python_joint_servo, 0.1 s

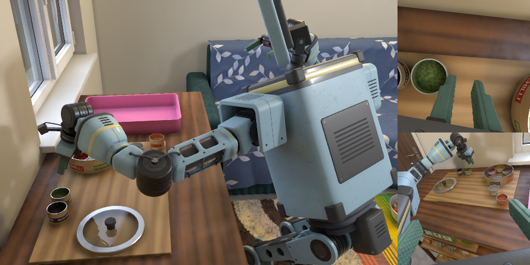R joints 99 36 -23 127 -70 70 5, 365 -60 1197, 1 95 -30, 100 -3 -6, 110. L joints 15 82 34 84 -113 89 38, 426 725 939, 25 27 -93, 77 -64 2, 21. Torso joints 355. Base. Camera -640 995 1625, 70 -53 -48, -60 -80 1
right.servo_j([1.727, 0.629, -0.405, 2.224, -1.222, 1.221, 0.081])
right.gripper.move(0.110)
left.servo_j([0.264, 1.426, 0.587, 1.469, -1.968, 1.552, 0.659])
left.gripper.move(0.021)
torso.move(0.355)
base.move(0.000, 0.000, 0.000)

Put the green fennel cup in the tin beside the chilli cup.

left.servo_j([0.229, 1.362, 0.629, 1.463, -2.044, 1.560, 0.678])
